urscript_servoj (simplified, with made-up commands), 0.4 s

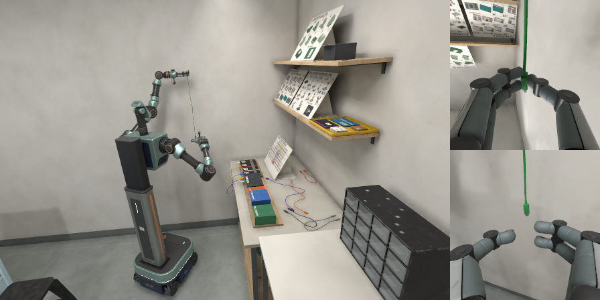R joints 3 50 135 70 -38 81, 517 -168 1152, 71 69 -14, 70 -72 1, 24, tips 0 -21 130, 12 20 131, -12 20 130. L joints 123 -17 40 38 -72 -93, 574 -110 1724, 65 -76 -3, 76 65 0, 3, tips 0 10 145, 12 -10 146, -12 -10 147. Torso joints 701. Base. Camera -1220 -1296 1800, 84 41 -35, 41 -91 -8
right: servoj([0.0473, 0.8654, 2.3566, 1.2252, -0.6627, 1.4189])
right: rq_move(206)
right: set_thumb([0.000, -0.021, 0.130])
right: set_index([0.012, 0.020, 0.131])
right: set_middle([-0.012, 0.020, 0.130])
left: servoj([2.1547, -0.2908, 0.7002, 0.6565, -1.2618, -1.6312])
left: rq_move(250)
left: set_thumb([0.000, 0.010, 0.145])
left: set_index([0.012, -0.010, 0.146])
left: set_middle([-0.012, -0.010, 0.147])
set_torso([0.701])
set_base([0.000, 0.000, 0.0000])

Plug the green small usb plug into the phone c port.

right: servoj([0.1715, 0.4676, 2.3258, 1.0033, -0.9681, 1.3326])
right: rq_move(207)
right: set_thumb([0.000, -0.021, 0.129])
right: set_index([0.012, 0.020, 0.130])
left: servoj([2.1543, -0.2902, 0.7013, 0.6568, -1.2625, -1.6310])
left: rq_move(255)
left: set_thumb([0.000, -0.004, 0.139])
left: set_index([0.012, 0.000, 0.142])
left: set_middle([-0.012, 0.002, 0.142])
set_base([0.000, 0.000, 0.0006])
